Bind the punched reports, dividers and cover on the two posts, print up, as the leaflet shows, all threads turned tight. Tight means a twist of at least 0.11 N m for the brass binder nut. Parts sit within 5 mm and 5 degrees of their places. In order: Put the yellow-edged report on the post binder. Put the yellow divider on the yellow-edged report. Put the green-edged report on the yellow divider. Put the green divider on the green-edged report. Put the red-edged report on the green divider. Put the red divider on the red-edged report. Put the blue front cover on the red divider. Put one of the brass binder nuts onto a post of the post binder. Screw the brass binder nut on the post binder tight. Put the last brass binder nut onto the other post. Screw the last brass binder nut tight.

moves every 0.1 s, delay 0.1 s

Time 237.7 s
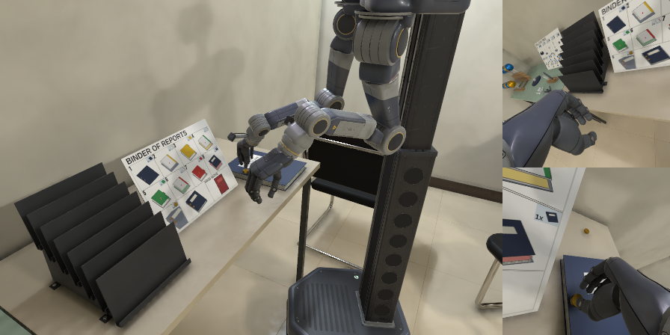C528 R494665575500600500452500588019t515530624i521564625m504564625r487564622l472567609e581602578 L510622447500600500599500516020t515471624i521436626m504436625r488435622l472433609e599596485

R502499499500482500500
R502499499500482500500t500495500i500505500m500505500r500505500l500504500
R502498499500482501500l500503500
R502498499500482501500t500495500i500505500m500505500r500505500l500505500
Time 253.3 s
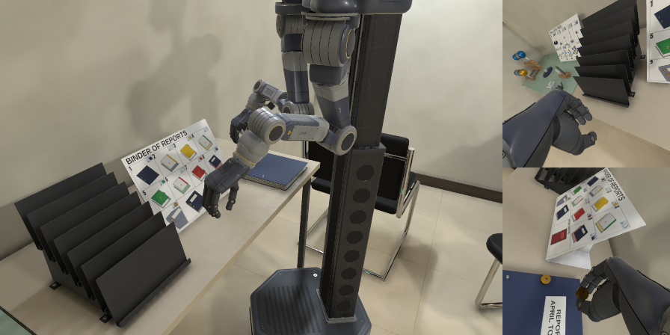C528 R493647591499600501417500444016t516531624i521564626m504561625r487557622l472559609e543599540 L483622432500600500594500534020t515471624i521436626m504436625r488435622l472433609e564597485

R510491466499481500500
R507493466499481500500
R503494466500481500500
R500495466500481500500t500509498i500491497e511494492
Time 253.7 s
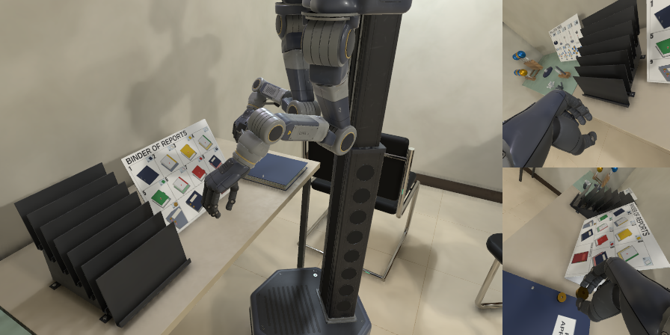C528 R498643576499600500437500422016t516531624i521564626m504561625r487557622l472559609e548596534 L483622432500600500594500534020t515471624i521436626m504436625r488435622l472433609e564597485

R497496466500481500500e511495496
R494497467500481499500e512498501
R490498467500481500500e511501506
R487499467499481500500e508503511
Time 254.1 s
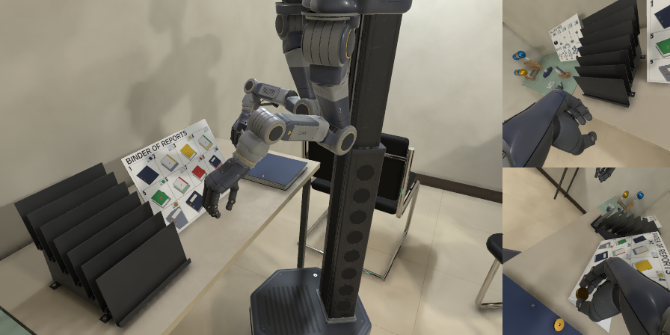C528 R497642562500600501463501407017t515530624i521563625m504561625r487557622l472559609e553594532 L483622432500600500594500534020t515471624i521436626m504436625r488435622l472433609e564597485

R484500468499481500500e504506518
R481501468499481500500t502511497i500493498e500510524
R479502469500482501500
R477503470500482501500
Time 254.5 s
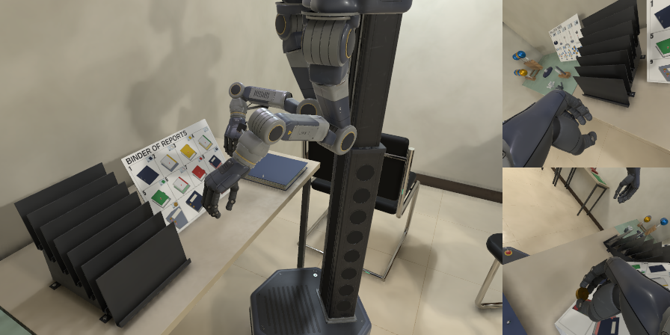C528 R489642545500600500495500400017t515530624i522563625m504561625r487557622l472559609e554598543 L483622432500600500594500534020t515471624i521436626m504436625r488435622l472433609e564596485

R475504471499483501500
R475504473499485500500
R476504476499486500500
R477505478499487500500
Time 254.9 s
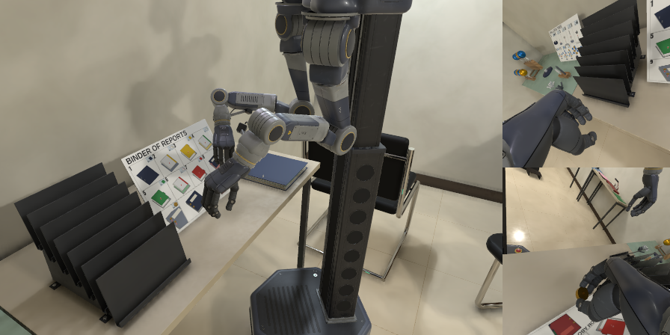C528 R480644533500600501517501401016t515531624i522563625m504561625r487557622l472559609e546602561 L483622432500600500594500534020t515471624i521436626m504436625r488435622l472433609e564596485

R482503483499490501500
R491500492
R498499498t503510498
hold
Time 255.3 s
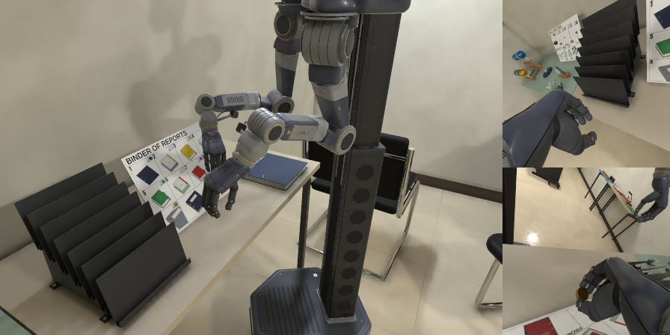C528 R473646527500600501531501405016t515531624i522563625m504561625r487557622l472559609e531601579 L482622432500600500594500534020t515471624i521436626m504436625r488435622l472433609e564596485

hold
B498500497
B493501487
B487503472
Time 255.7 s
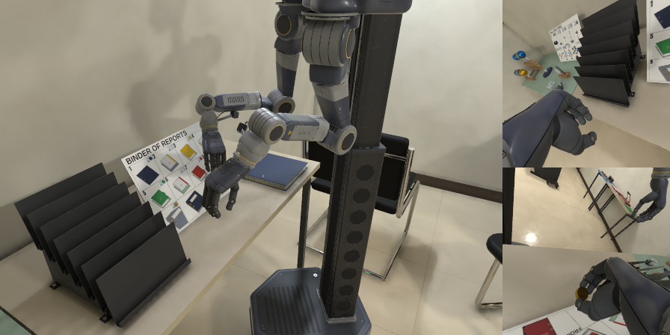C528 R473645527500600500531500405016t517531625i522564626m504560625r487557622l472559609e531601579 L483622432500600500594500533020t515471624i521436626m504436625r488435622l472433609e564596485

B480504458
R504498499 B473505446
B468507438
B466508431
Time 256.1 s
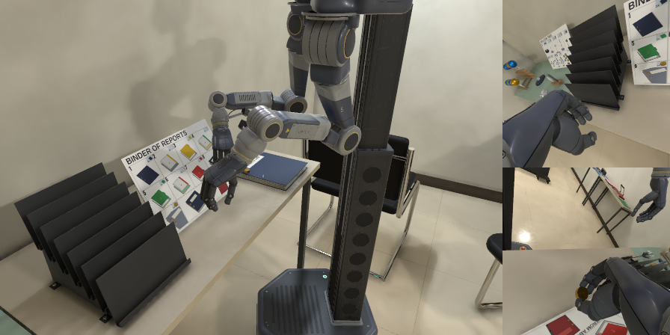C528 R483645536500600500519500402016t517531625i522564626m504560625r487557622l472559609e548601581 L482622441500600500598500522020t515471624i521436626m504436625r488435622l472433609e569596484

B465508428
B465508428
B467508431
B470507437
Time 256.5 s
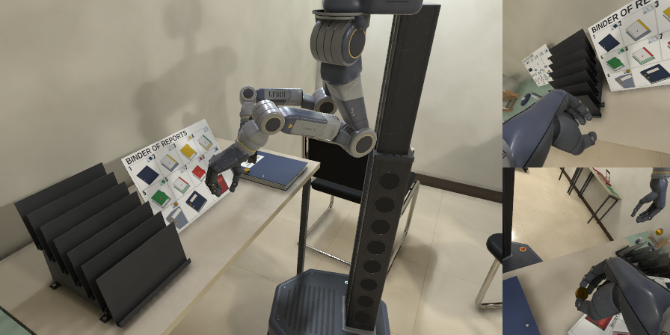C528 R505645549500600500498500400016t517531625i522564626m504560625r487557622l472559609e577601580 L484622457500600500600500501020t515471624i521436626m504436625r488435622l472433609e578596480

B474506446
B479504457
B485503470
B492501485
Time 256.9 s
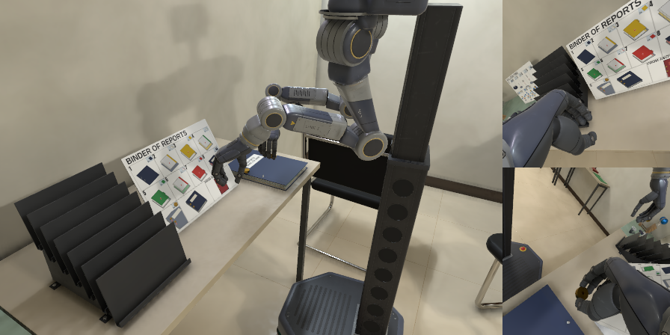C528 R524645556500600500481500402016t517531625i522564626m504560625r487557622l472559609e600601574 L487622469500600500599500484020t515471624i521436626m504436625r488435622l472433609e583596476

hold
hold
hold
Rt500510497
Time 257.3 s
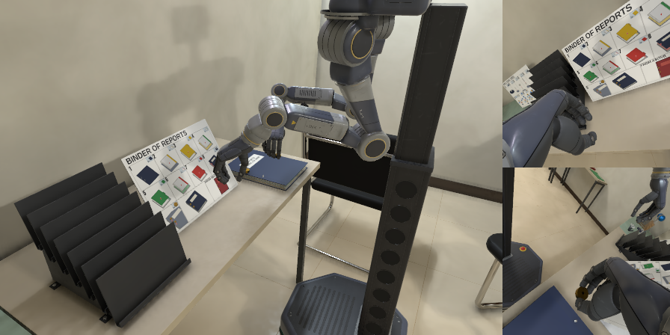C528 R527645557500600500478500402016t517531625i522564626m504560625r487557622l472559609e604601573 L488622471500600500598500481020t515471624i521436626m504436625r488435622l472433609e584596476

hold
hold
hold
hold
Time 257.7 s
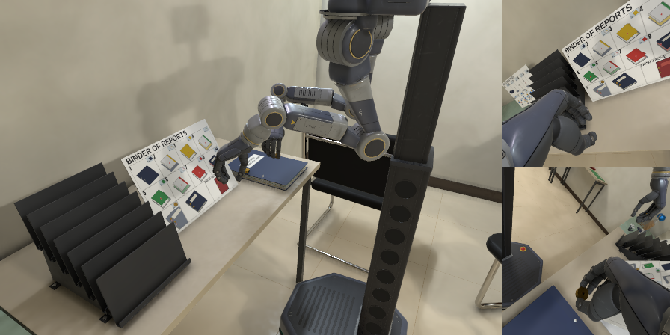C528 R527645557500600500478500402016t516531625i522564626m504560625r487557622l472559609e604601573 L488622471500600500598500481020t515471624i521436626m504436625r488435622l472433609e585596476

R499501501
R492510505
R485520510
R481524513
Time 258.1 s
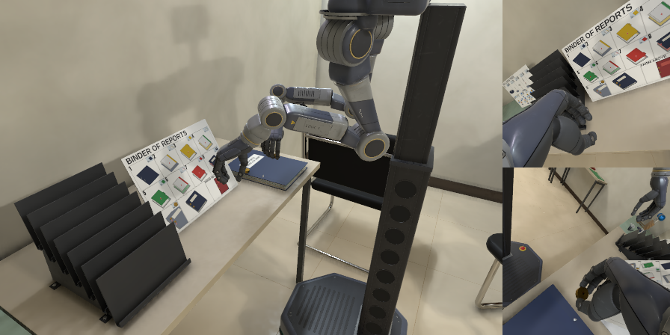C528 R524648559500600500478500402016t516531625i522564626m504560625r487557622l472559609e601600578 L488622471500600500598500481020t515471624i521436626m504436625r488435622l472433609e584596476

R481524514
R482522512
R484519510
R491511506
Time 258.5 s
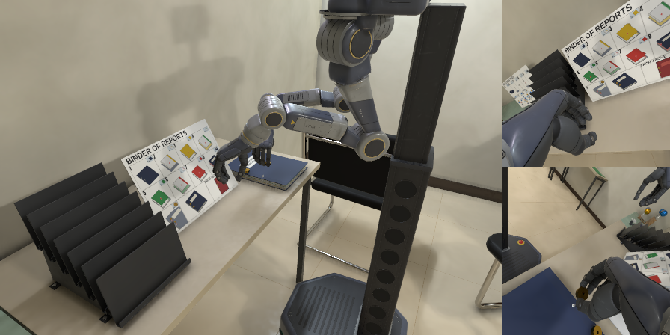C528 R517658564500600500478500402016t516531625i522564626m504560625r487557622l472559609e594597584 L488622471500600500598500481020t515471624i521436626m504436625r488435622l472433609e585596476

Rt502510497i499492497
hold
hold
hold
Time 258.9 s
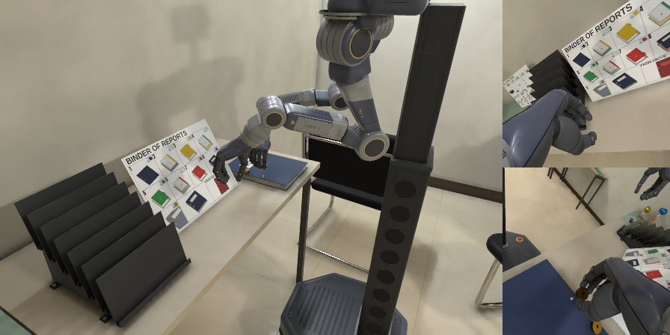C528 R514661565500600500478500402016t516531624i522564625m504560625r487557622l472559609e591596586 L488622471500600500598500481020t515471624i521436626m504436625r488435622l472433609e585596476

hold
R501500499
hold
R501500500
hold
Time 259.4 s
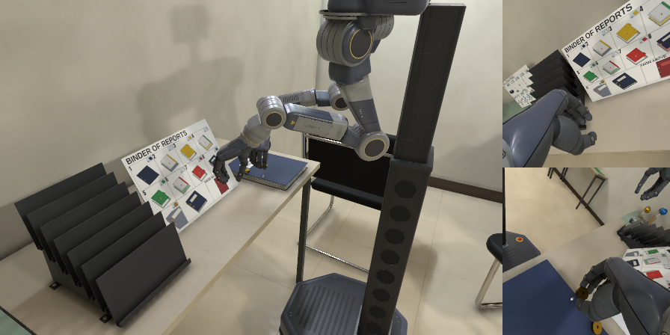C528 R514661565500600500478500402016t516531624i522564625m504560625r487557622l472559609e591596586 L488622471500600500598500481020t515471624i521436626m504436625r488435622l472433609e585596476

hold
hold
R500506499
R498513499
R498514500
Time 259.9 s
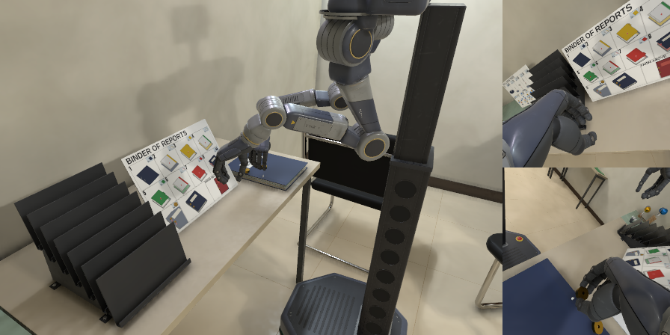C528 R514664565500600500478500402016t516531624i522564625m504560625r487557622l472559609e589596586 L488622471500600500598500481020t515471624i521436626m504436625r488435622l472433609e585596476

R499512500
R500510500
R500508500
R500507499
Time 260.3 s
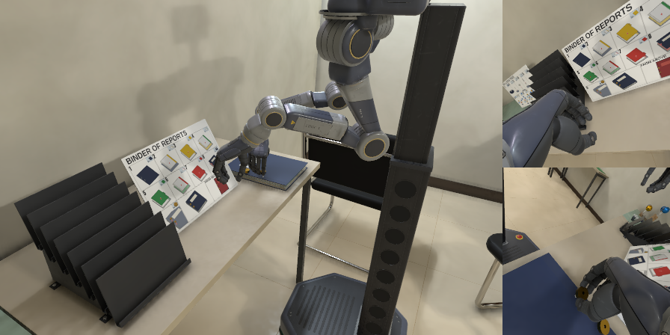C528 R513668565500600500478500402016t516531624i522564625m504560625r487557622l472559609e588595586 L488622471500600500598500481020t515471624i521436626m504436625r488435622l472433609e585596476

R501506499
R501504500
hold
hold
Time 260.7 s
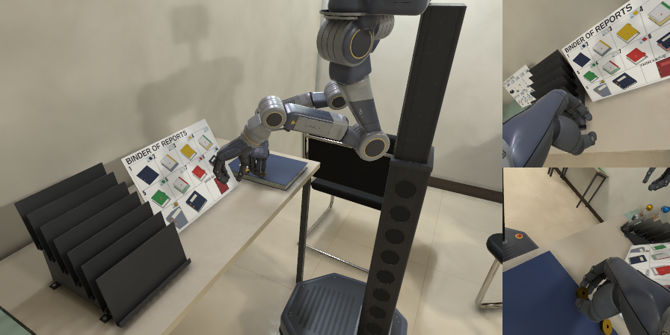C528 R513671565500600500478500402016t517530624i522564625m504560625r487557622l472559609e587595586 L488622471500600500598500481020t515471624i521436626m504436625r488435622l472433609e585596476

hold
Rt501512497i499491498m500498499
Rt501515496i499489497e499502496
Rt501516496m500497499e499504490
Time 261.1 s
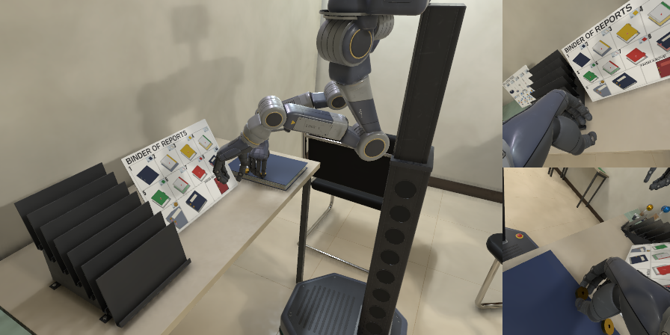C528 R513671565500600500478500402016t517531624i521563625m504560625r487557622l472559609e587596585 L488622471500600500598500481020t515471624i521436626m504436625r488435622l472433609e585596476

Rt501517495r500499500e498505486
Ri499488497e498504486
Re497504487
Re497504487
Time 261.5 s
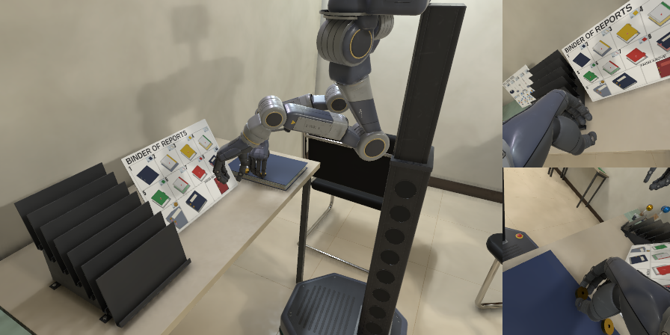C528 R513671565500600500478500402016t517531625i521563626m504559625r487556622l472559609e587597580 L488622471500600500598500481020t515471624i521436626m504436625r488435622l472433609e585596476

Re497503487
Re497502488
R500500499
R500502499
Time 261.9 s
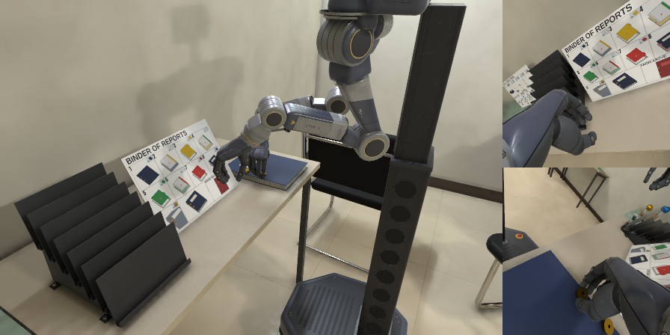C528 R513671565500600500478500402015t516531625i521563626m504559625r487556622l472559609e586599574 L488622471500600500598500481020t515471624i521436626m504436625r488435622l472433609e585596476

R500502500500503500500
R501502500500509500500
R501502500500519500500
R501502500501531500500
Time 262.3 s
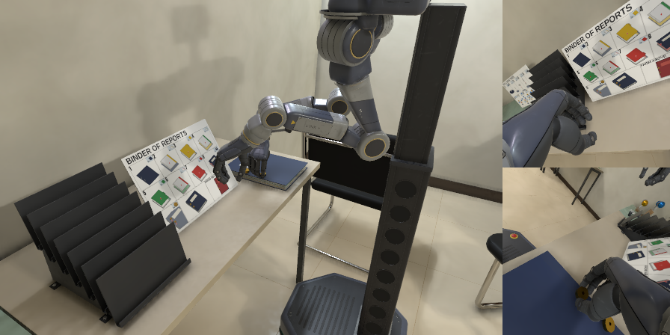C528 R513671565500600500465500406015t516531625i521563626m504559625r487556622l472559609e589600572 L488622471500600500598500481020t515471624i521436626m504436625r488435622l472433609e585596476

R501502500501541500500
R501502500500549500500
R501502500500551500500
R501502501500547500500
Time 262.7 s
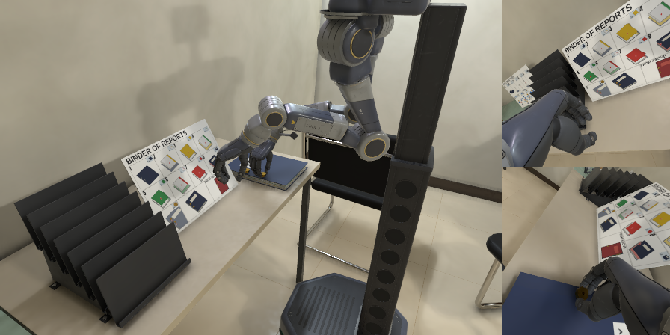C528 R513671566500600500419500442015t516531625i521563626m504559625r487556622l472559609e601603562 L488622471500600500598500481020t515471624i521436626m504436625r488435622l472433609e584596476

R502502501501543500500
R502502500501539500500
R502502500500534500500
R502502500500531500500
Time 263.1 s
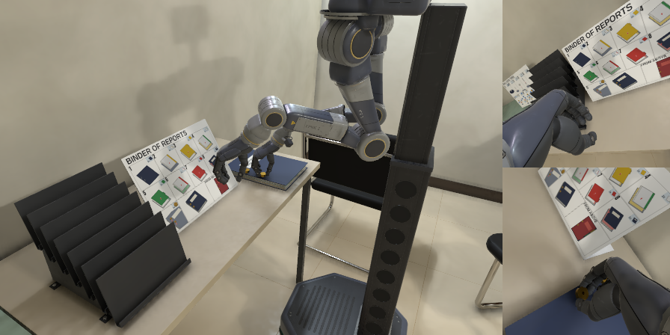C528 R514671566500600500400500505015t516531625i521563626m504559625r487556622l472559609e613602551 L488622471500600500598500481020t515471624i521436626m504436625r488435622l472433609e584596476

R502502500500530500500
R502502500500530500500
R502502500500531500500
R502502500500531500500
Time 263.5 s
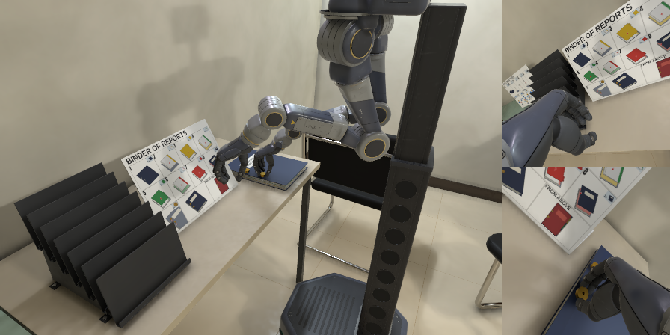C528 R514671566500600499412500547015t516531625i521563626m504559625r487556622l472559609e614602551 L488622471500600500598500481020t515471624i521436626m504436625r488435622l472433609e584596476

R502502499500534499500
R502502499500539499500
R502502500501543500500
R503503500501549499500
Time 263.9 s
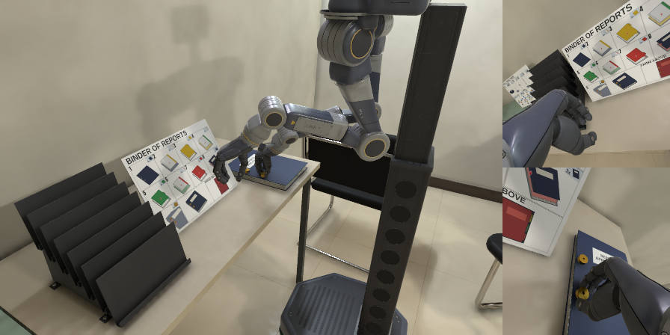C528 R514671565500600499444501583015t515531624i521563626m504560625r487556622l472559609e607603558 L488622471500600500598500481020t515471624i521436626m504436625r488435622l472433609e584596476

R502502500500553499500
R502502500500555499500
R502501499500550499500
R502501499500530499500
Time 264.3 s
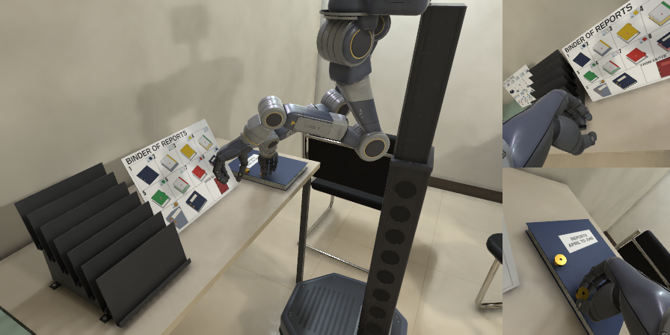C528 R514671565499600500517500599015t515531625i521563626m504559625r487556622l472559609e582599567 L488622471500600500598500481020t515471624i521436626m504436625r488435622l472433609e585596476

R502501500500511499500
R503501500
hold
Rt502512497i499492497m500499500
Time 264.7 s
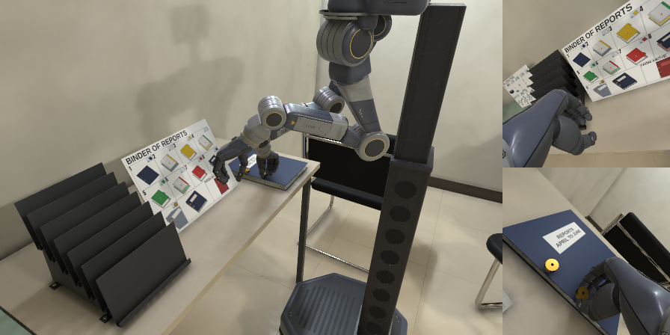C528 R514671565500600500534500594015t515531624i521563626m504559625r487556622l472559609e574597565 L488622471500600500598500481020t515471624i521436626m504436625r488435622l472433609e585596476

R502502500500498500500t500503499i500497499
R502501500500496500500t500499500i500501500m500501500r500501500l500501500
R500501500500496499500t500498500i500502500m500502500r500503500l500503500
R498501501500491500500t499497500i500503500m500504500r500504500l500504500
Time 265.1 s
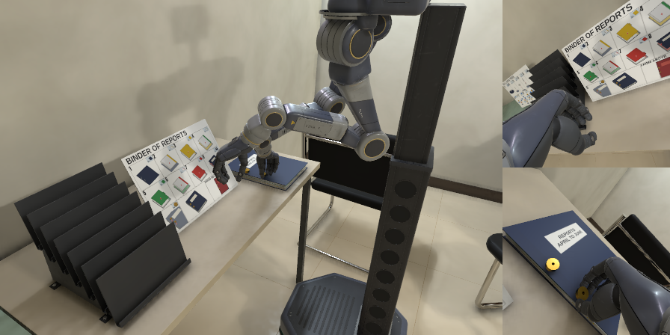C528 R514671565500600500530500595018t516529625i521565626m504560625r487557622l472559609e575597565 L488622471500600500598500481020t515471624i521436626m504436625r488435622l472433609e585596476

R498500501500473500500t500496500i500504500m500506500r500506500l500506500
R500500500500457500500t500496500i500504500m500508500r500509500l500509500
R502500499499450500500i500502500r500509500l500508500
R503499498499449501500t500499500m500502500
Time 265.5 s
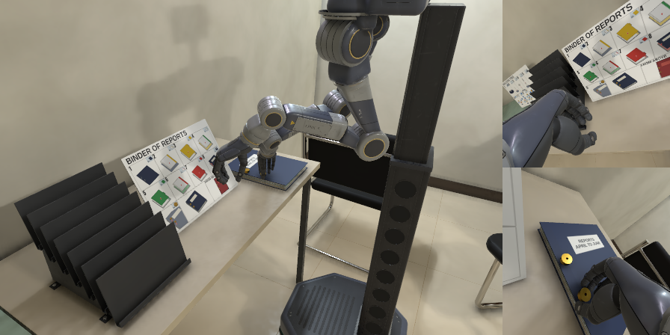C528 R513672565501600500485501599029t515525625i521569626m504568625r487565622l472568609e585600567 L488622471500600500598500481020t515471624i521436626m504436625r488435622l472433609e585596476

R502499497500452501500
R501499498501456501500
R500499499501461501500
R500499500500466501500
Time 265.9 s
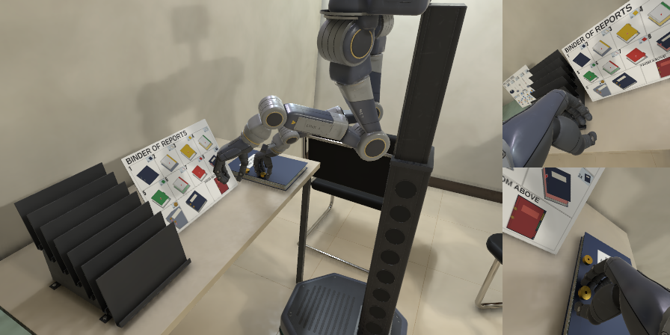C528 R514671564501600499425501566030t515524625i521569626m504569625r487570622l472571609e609603557 L488622471500600500598500481020t515471624i521436626m504436625r488435622l472433609e584596476

R501500501500469501500e512498488
R502500502501470501500
R502499500501470501500
R502499501500470500500
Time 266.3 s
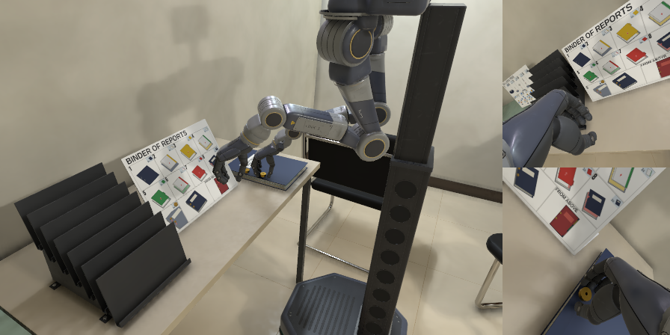C528 R514671564501600500403501525030t515524625i521569626m504569625r487570622l472571609e615602551 L488622471500600500598500481020t515471624i521436626m504436625r488435622l472433609e584596476

R502500500500470500500
R501500500500467500500
R501500499500463500500
R501499499500459501500
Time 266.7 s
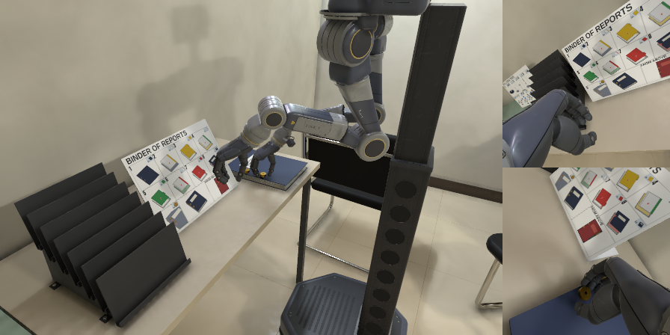C528 R514672565501600500404501470030t515524625i521569626m504569625r487570622l472571609e610602554 L488622471500600500598500481020t515471624i521436626m504436625r488435622l472433609e584596476

R501499500500454501500
R501499500500450500500
R501499501500448500500
R501499501500452500500t500507500i500494500m500496501r500494500l500495500
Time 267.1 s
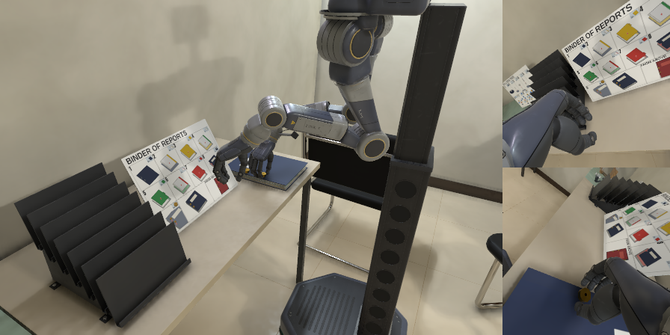C528 R514671565500600500448500414030t515524625i521569626m504569625r487570622l472571609e595602565 L488622471500600500598500481020t515471624i521436626m504436625r488435622l472433609e584596476

R501499501500470500500
R502500500500487499500t500506500i500494500m500495500r500494500l500495500
R502500499500494499500t500502499i500498499m500499499r500494499l500494500
R502500499500501500500t501509497i499495498m500499499
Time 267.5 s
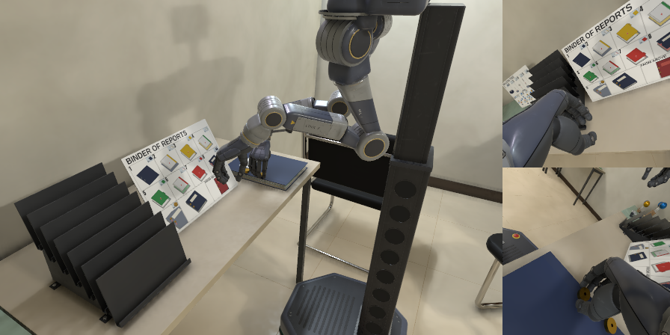C528 R514671565500600500476500403020t515529625i521564626m504564625r487562622l472565609e587600571 L488622471500600500598500481020t515471624i521436626m504436625r488435622l472433609e585596476

R501500499500523500500t502515495i499493497m500498498
R501500499500544500500t502517495i499492498m500497499
R501499498500553500500i500491498m500497499
R500499498501553500500
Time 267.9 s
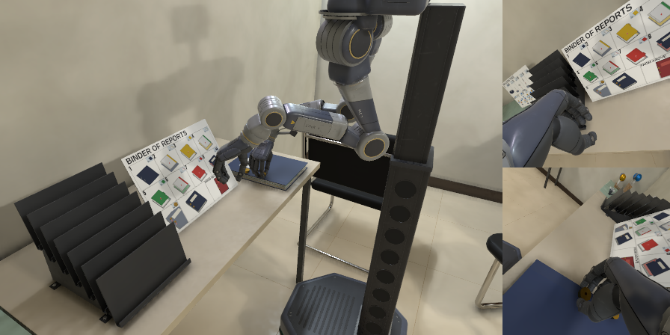C528 R515671565501600500438500422017t515532624i521564625m504564625r487559621l472562609e595602565 L488622471500600500598500481020t515471624i521436626m504436625r488435622l472433609e585596476

R500499499501548500500m500496499
R500499499500542501500t503515495i499490497m501495498r500499500l500499500
R499500500500538501500
R500500500501535500500
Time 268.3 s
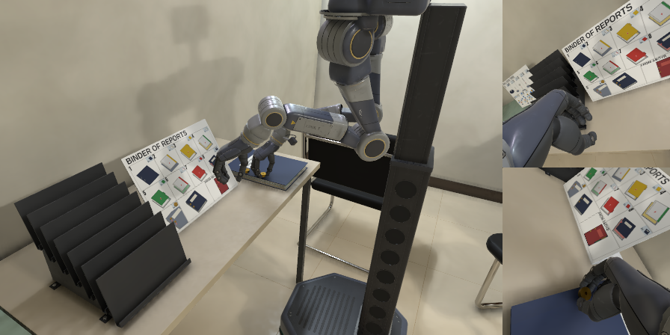C528 R514672565501600499401501485016t515532624i522563626m504564625r487559621l472561609e612602553 L488622471500600500598500481020t515471624i521436626m504436625r488435622l472433609e584596475

R500499499501532500500
R500499499500530501500
R500499499500530501500
R500499500500531500500
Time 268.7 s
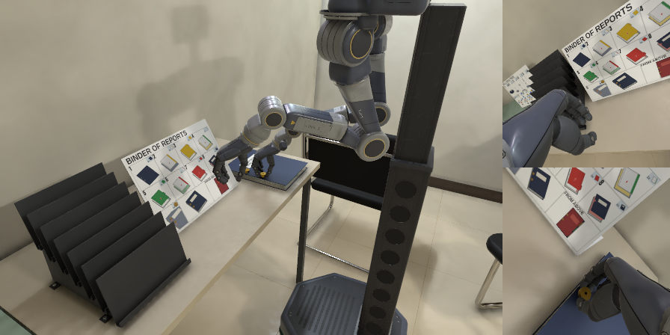C528 R514671564500600500403500526016t515532624i522563626m504564625r487558621l472561609e615602552 L488622471500600500598500481020t515471624i521436626m504436625r488435622l472433609e584596475

R500499500500532500500
R500499500500533500500
R500500500500537500500
R500500501500542500500
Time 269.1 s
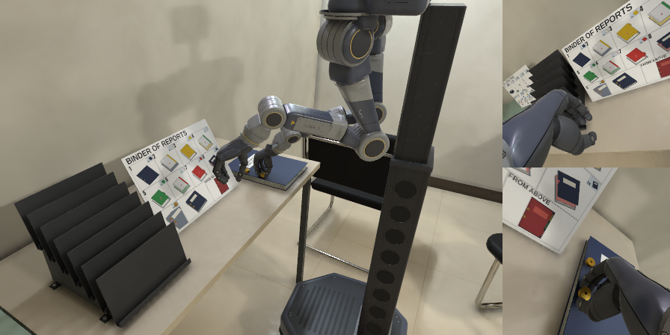C528 R514672564500600500432500573016t515532624i522563626m504564625r487558621l472561609e608603558 L488622471500600500598500481020t515471624i521436626m504436625r488435622l472433609e584596476

R501499502500547500500
R501500502500552500500
R501500502500555499500
R501499502499554499500
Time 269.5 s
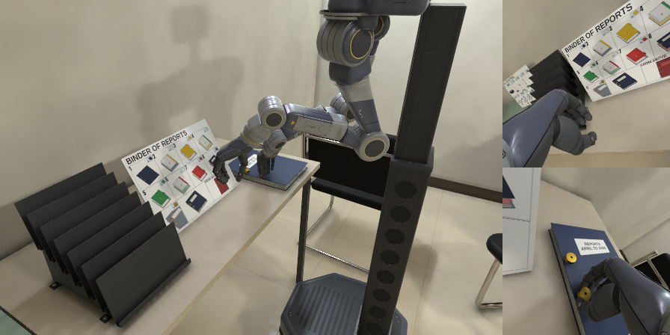C528 R513672565500600501500499600016t516531624i522562625m504563624r487558621l472561609e584600565 L488622471500600500598500481020t515471624i521436626m504436625r488435622l472433609e584596476

R502499501499539500500
R502499500499517500500
hold
hold
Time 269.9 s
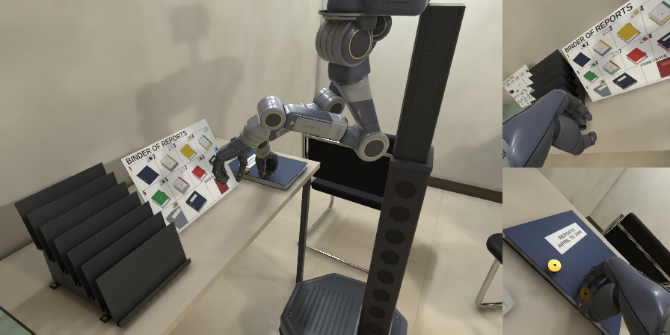C528 R513671565500600500534500594017t516531624i522562625m504563624r487558621l472561609e575597563 L488622471500600500598500481020t515471624i521436626m504436625r488435622l472433609e585596476

R502499500500498499500t501515496i499492497m500497499
R502499500500496499500t500507499i500496499m500499500
R502499500499496500500t499500500i500501500m500501500
R502499500499492500500t500498500i500502500m500502500r500502500l500502500
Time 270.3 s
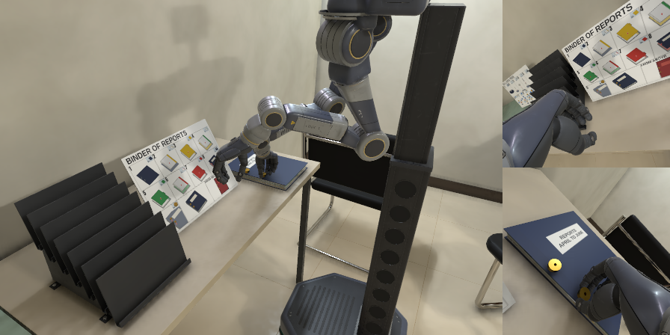C528 R513671565500600500530500595018t516530625i522563626m504564625r487558621l472561609e576597564 L488622471500600500598500481020t515471624i521436626m504436625r488435622l472433609e585596476

R502500500500475500500t499497500i500503500m500503500r500504500l500504500e523507508
R502501500500458500500t500497500i500503500m500504500r500505500l500505500
R502501499499450500500t500498499i500503500m500502500
R501499498500448500500t500498499
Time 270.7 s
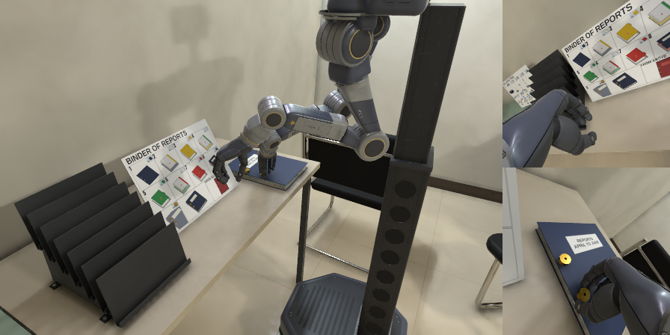C528 R514672565501600500487500599025t516527625i522567626m504567625r487563621l472565609e585600566 L488622471500600500598500481020t515471624i521436626m504436625r488435622l472433609e585596476

R501499497500451501500
R501500497500455501500t499499500i500501500r500505500l500506500
R501499499500459501500m500501501
R501499500500465501500i499501500r500504500l500504500
